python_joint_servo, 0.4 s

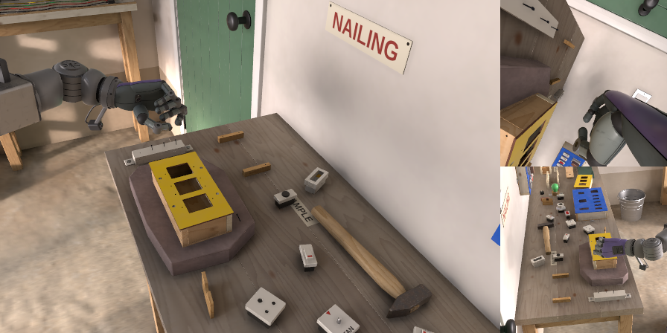R joints -33 84 137 -80 -66 11, 732 190 159, 31 -92 -26, 95 32 1, 0, tips 17 36 104, 19 61 104, 6 36 87, -8 31 78, -18 33 70. Torso joints 613. Base. Camera 545 -482 601, 37 70 -62, 90 -44 3
arm.servo_j([-0.574, 1.462, 0.137, -1.398, -1.146, 0.196])
arm.gripper.move(0.000)
arm.move_thumb(0.017, 0.036, 0.104)
arm.move_index(0.019, 0.061, 0.104)
arm.move_middle(0.006, 0.036, 0.087)
arm.move_ring(-0.008, 0.031, 0.078)
arm.move_little(-0.018, 0.033, 0.070)
torso.move(0.613)
base.move(0.000, 0.000, 0.000)

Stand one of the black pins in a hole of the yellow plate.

arm.servo_j([-0.697, 1.430, 0.198, -1.376, -1.363, 0.304])
arm.move_index(0.019, 0.062, 0.104)
